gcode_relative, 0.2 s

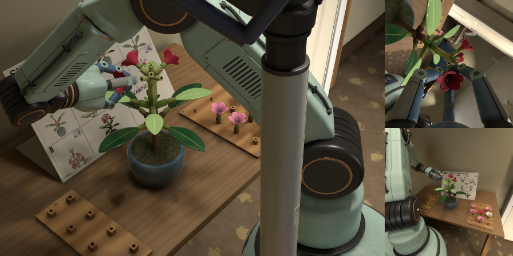R 423 43 314, -2 -93 -36, 2 -36 93, 6, tips 0 -10 146, 10 6 146, -10 6 146. Base. Camera -293 659 1016, 49 -56 -66, -75 -66 0

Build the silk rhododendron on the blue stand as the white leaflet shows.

G91 G1 X0.2 Y-9.3 Z-3.0 A0.0 B0.0 C0.5 S0.0
M100 (middle) 0.6 2.0 0.4
